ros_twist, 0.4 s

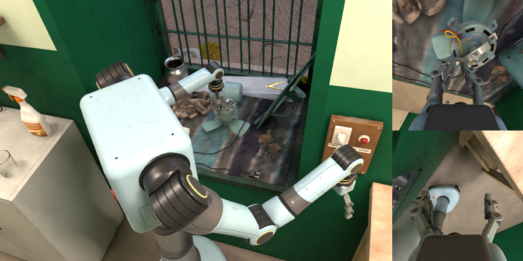R 517 -241 248, 0 0 -100, 0 -100 0, 104. L 443 457 134, 1 0 -100, 91 -41 1, 16. Camera -49 -677 1342, 21 65 -73, 90 -43 -12

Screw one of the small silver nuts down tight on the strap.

right_twist: {linear: {x: 0.000, y: 0.000, z: 0.000}, angular: {x: 0.00, y: 0.00, z: 0.00}}
right_gripper: {position: 0.104}
left_twist: {linear: {x: -0.004, y: 0.002, z: 0.000}, angular: {x: 0.00, y: 0.00, z: -0.42}}
left_gripper: {position: 0.009}
